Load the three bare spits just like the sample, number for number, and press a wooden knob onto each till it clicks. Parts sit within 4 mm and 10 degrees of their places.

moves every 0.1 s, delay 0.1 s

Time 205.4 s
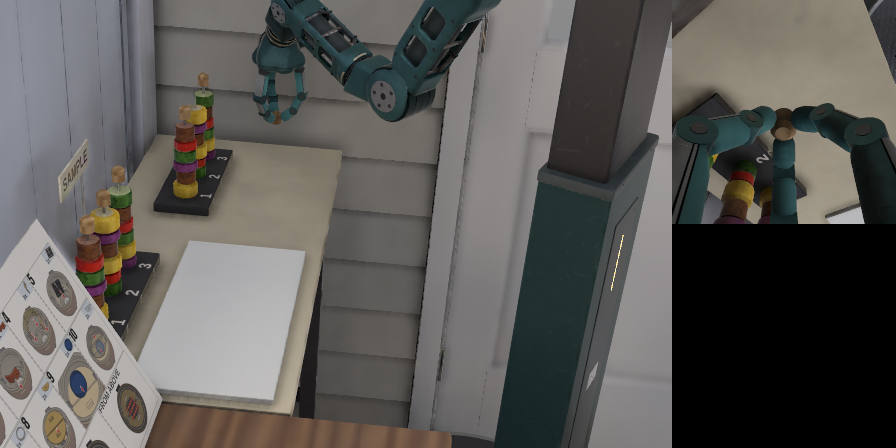C529 R477689703500600501536501407015t500484652i513508652m485509652e529653646

R462471481
R460473481
R459476480
R458479479499499500500
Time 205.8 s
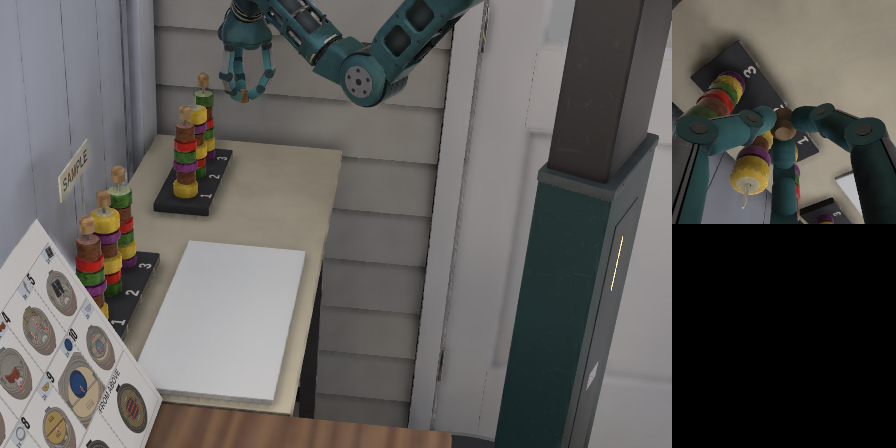C529 R461677695500600501537501407015t500484652i513508652m485509652e516646646

R460483480
R467489484
R476495489
R488499494
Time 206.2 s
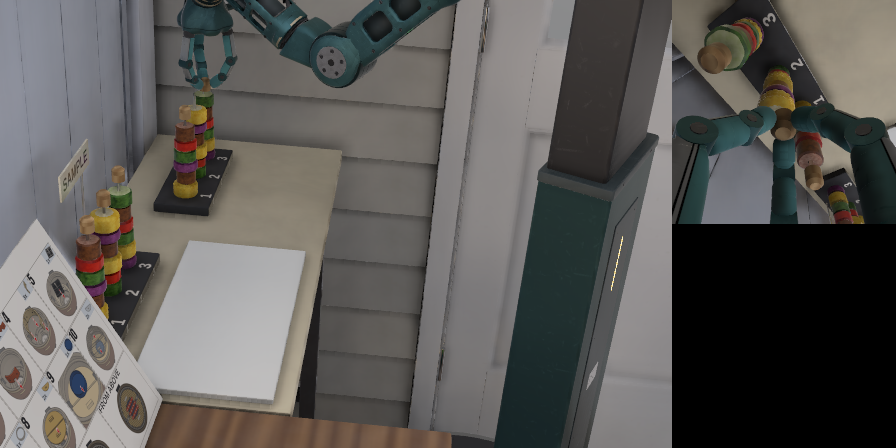C529 R446671687500600500537500407015t500484652i513508652m485509652e506639645

hold
R500500500
hold
R500501500
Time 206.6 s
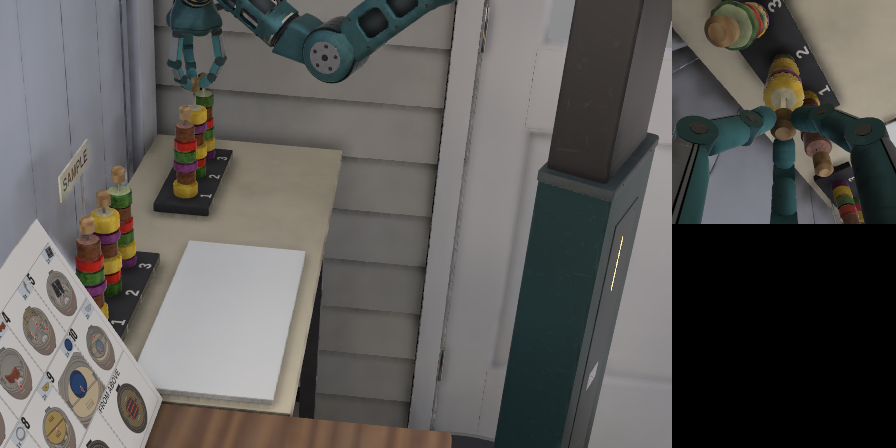C529 R444671686500600500537500407015t500484652i513508652m485509652e506639644

R500504500
R501507501
R501509501
R500508501
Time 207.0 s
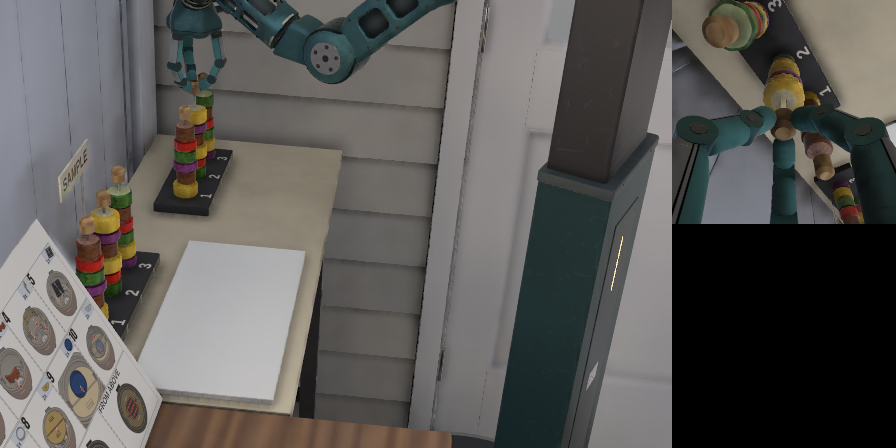C529 R444673687500600500537500407015t500484652i513508652m485509652e507640644

R500505500
hold
hold
hold
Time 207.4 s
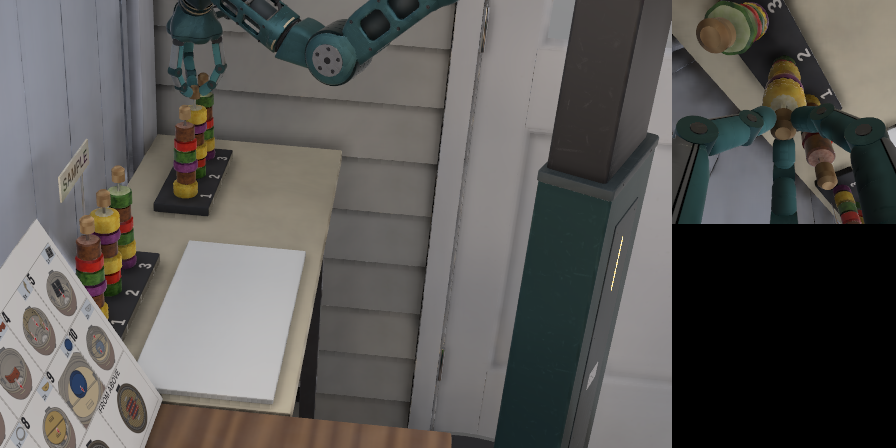C529 R444675687500600500537500407015t500484652i513508652m485509652e507640644

R500501500t500514493i483490490m518488489
R500502500t500527484i468481475m532480474
R500502500t500536472i458476457m542475456
R500502500m542475457
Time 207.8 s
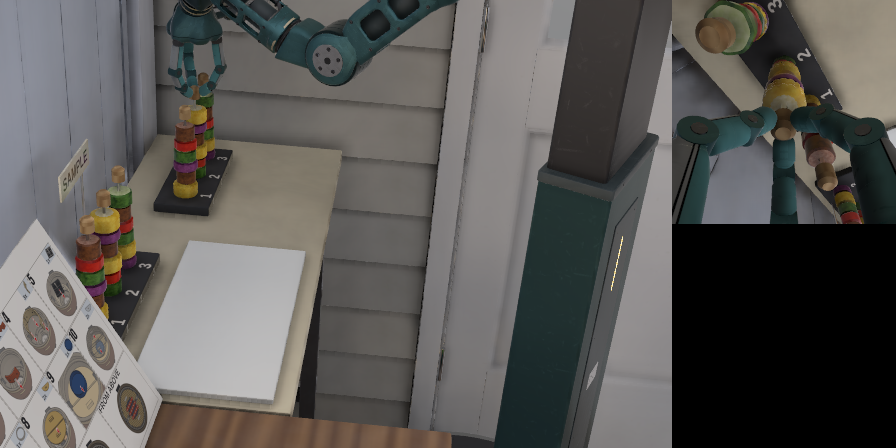C529 R444675687500600500537500407013t500485652i512507652m486508652e507640644

R500503500t500535473
R500503500t500534474m542475457
R500502500t500534475m542475457
R500503500
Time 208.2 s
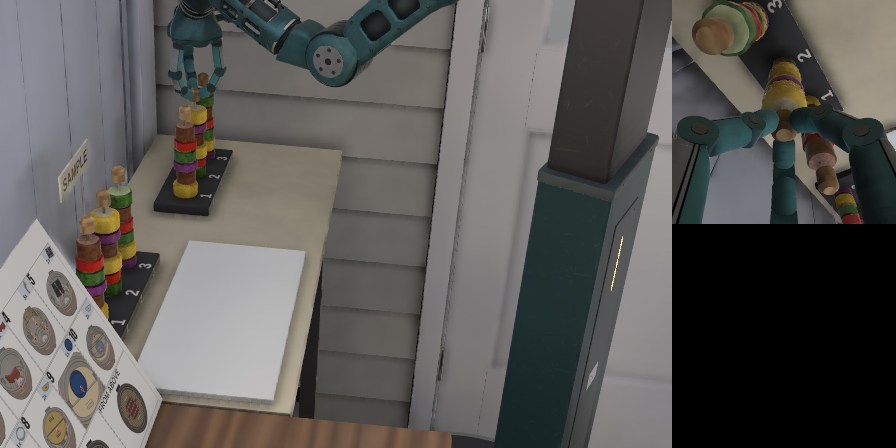C529 R444676687500600500537500407012t500486651i512507652m486508652e507640644

R500506500
R500509500
R500512500
R500513500
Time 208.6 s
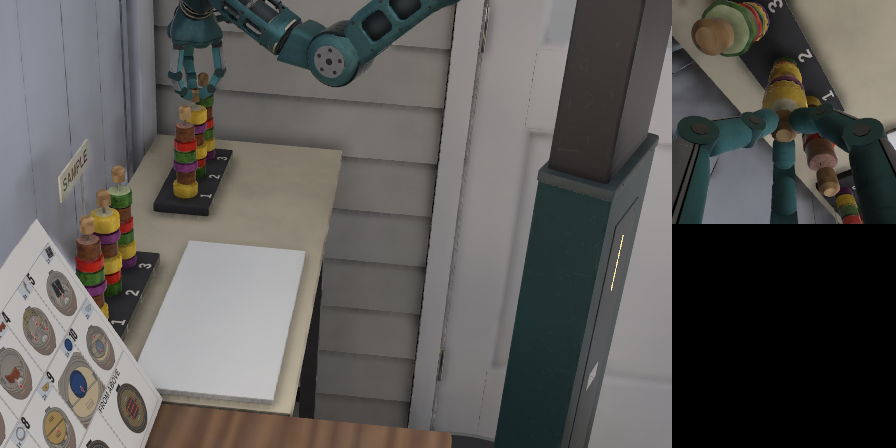C529 R444677687499600500537501407012t500486651i512507651m486508651e507640644

R500514500
hold
hold
R500508500
R500503500
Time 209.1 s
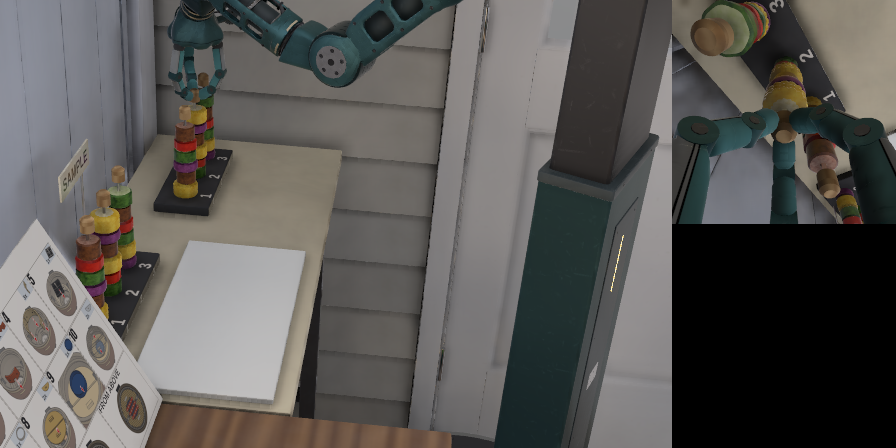C529 R444677687498600500537501407012t500486651i512507651m486508651e508641644

R500500500
R500498500
hold
R500498500
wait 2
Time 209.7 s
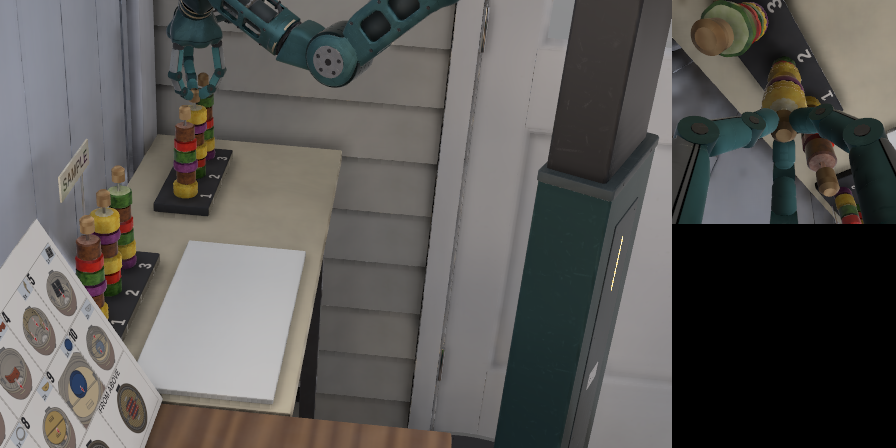C529 R444676687500600500537500407012t500486651i512507651m486508652e507641644

Rt500519489i475486482m525485483
R500499500t500499500i499500500m501500500
Ri501500500m499500500
R500497500t500499500i501500500
R500487500t500499499i501500499m499500499
R502474501t500498499i501501499m499501499
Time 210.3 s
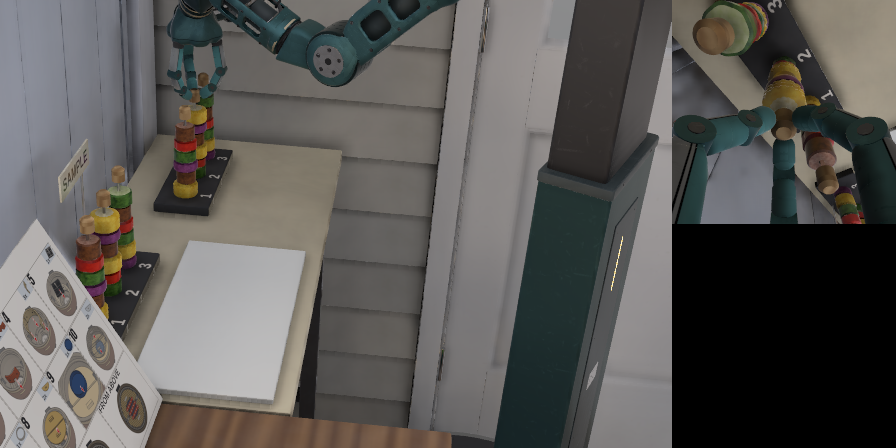C529 R444674687500600500537500407017t500484651i514508652m484509652e507640644

R511462502t500491501i509505500m493504500
R522455503t500487502i512507501m490506501
R530453504
R533456505
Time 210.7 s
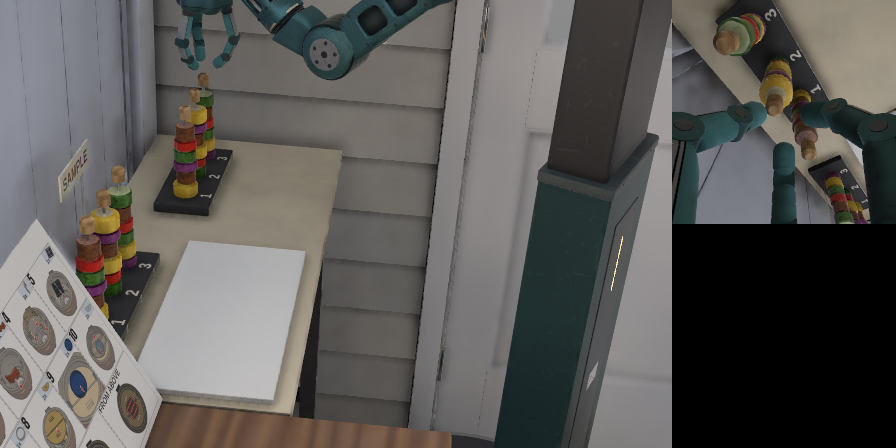C529 R452657688499600500537501407039t500472652i524514652m476514652e506638647

R530467504t500497500
R523479503i501501500m499501500
R513490502
hold
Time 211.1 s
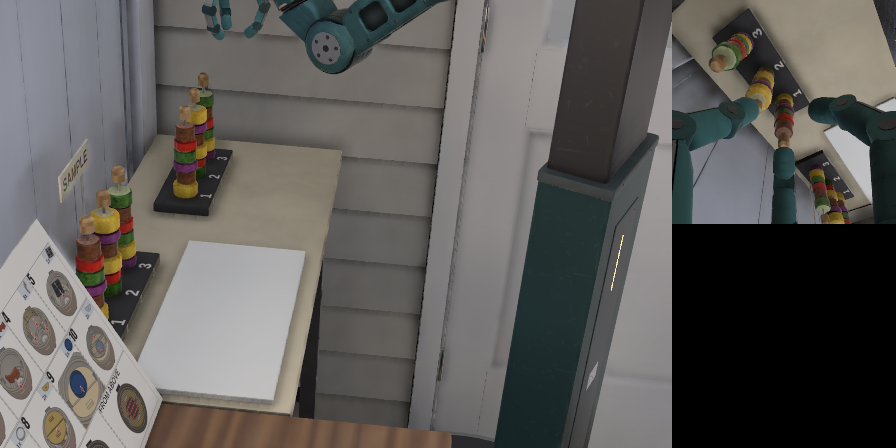C529 R461646690499600500537500407044t500469652i526515653m474515653e507637650

R500500500500500499500
hold
hold
hold
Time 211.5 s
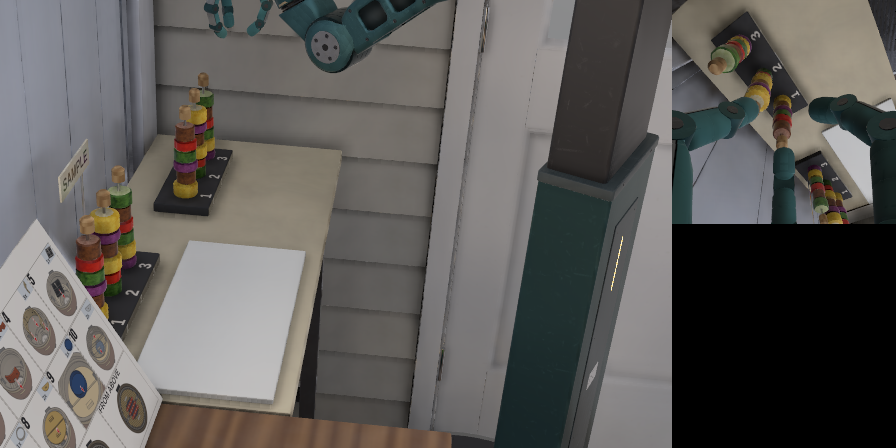C529 R461646690500600500537500407044t500469652i526515653m474515653e507637650

hold
hold
hold
hold
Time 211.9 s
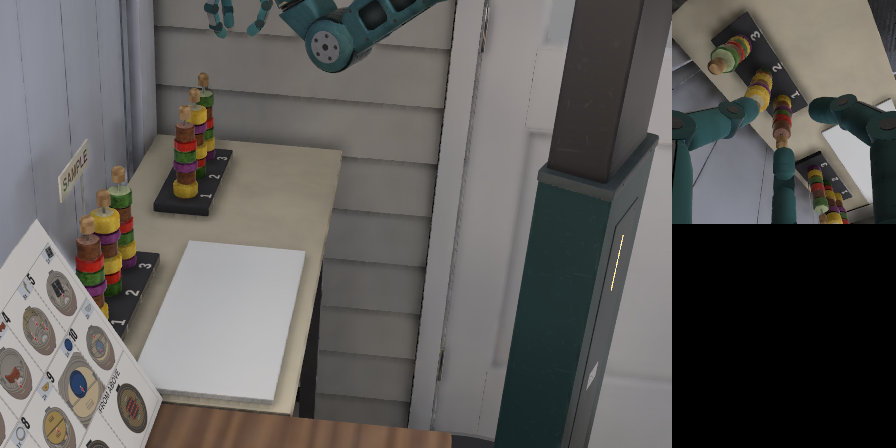C529 R461646690500600500537500407044t500469652i526515653m474515653e507637650

hold
hold
hold
hold
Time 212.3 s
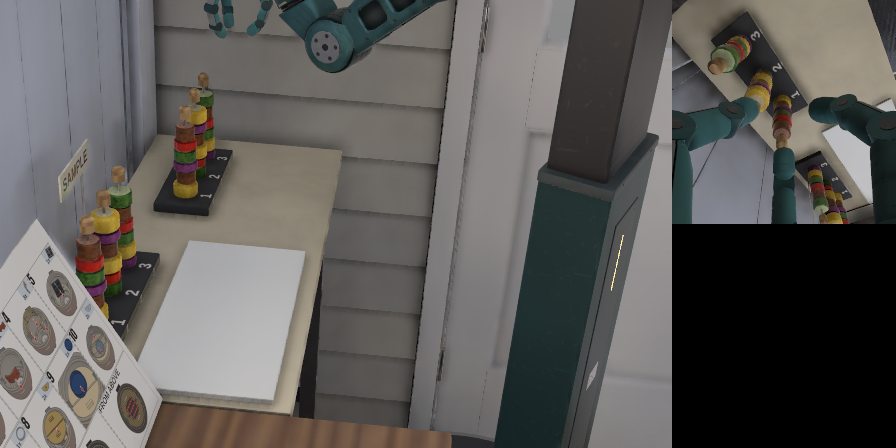C529 R461646690500600500537500407044t500469652i526515653m474515653e507637650

done
